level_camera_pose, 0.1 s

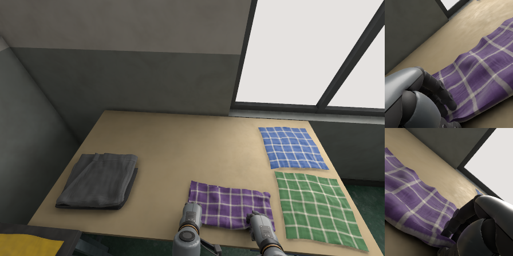R 222 732 189, 2 97 25, 9 -25 96, 11, tips 17 35 123, 25 62 124, 6 64 124, -14 60 121. L 12 734 218, 1 99 13, -9 13 -99, 17, tips 17 -32 123, 25 -65 125, 6 -66 125, -14 -65 121. Base. Head 5 45. Camera 1502, 0 72 70, 100 0 0
R555683297502597525509475596011t500500500i500500500m500500500r500500500 L503683304501599513491513401017t500500500i500500500m500500500r500500500 B500500500 E500500

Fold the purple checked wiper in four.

R556683297502597525509475596010t500501500i500499500m500499500r500499500 L503684304501599513491513401010t501493498i500505498m500502499r500504500 E501500
